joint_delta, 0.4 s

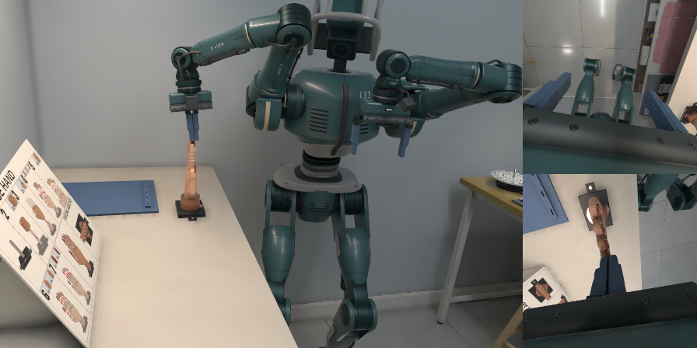R joints 137 -13 89 136 50 76 53, 178 -417 242, 10 13 -99, -22 97 10, 1. L joints 116 25 -88 109 -63 94 -94, 350 45 280, 0 0 -100, 0 -100 0, 110. Torso joints 352. Base. Camera 1390 -327 586, -94 8 -34, 6 100 7

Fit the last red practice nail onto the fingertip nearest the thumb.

R495506509510513487489499 L500499500500500500500500 B500500500
